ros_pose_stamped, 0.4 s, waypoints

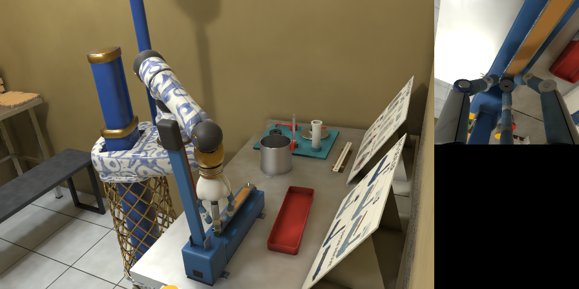R 299 -510 905, 0 -1 -100, 94 -33 0, 31, tips 0 -24 146, 20 12 146, -20 12 146. Base. Camera 476 -1286 1533, -17 88 -45, 98 15 -10
pose: {position: {x: 0.2988, y: -0.5099, z: 0.9051}, orientation: {x: 0.815, y: 0.579, z: -0.002, w: 0.002}}
gripper: {position: 0.0313}
thumb: {thumb_x: 0.0000, thumb_y: -0.0239, thumb_z: 0.1458}
index: {index_x: 0.0205, index_y: 0.0118, index_z: 0.1457}
middle: {middle_x: -0.0203, middle_y: 0.0119, middle_z: 0.1461}
base: {forward: 0.0000, left: 0.0000, turn_left: 0.000}

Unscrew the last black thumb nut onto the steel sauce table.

pose: {position: {x: 0.2980, y: -0.5097, z: 0.9053}, orientation: {x: 0.987, y: 0.162, z: 0.001, w: 0.003}}
gripper: {position: 0.0337}
thumb: {thumb_x: 0.0000, thumb_y: -0.0245, thumb_z: 0.1463}
index: {index_x: 0.0217, index_y: 0.0123, index_z: 0.1463}
middle: {middle_x: -0.0215, middle_y: 0.0125, middle_z: 0.1465}
base: {forward: 0.0002, left: -0.0001, turn_left: 0.000}
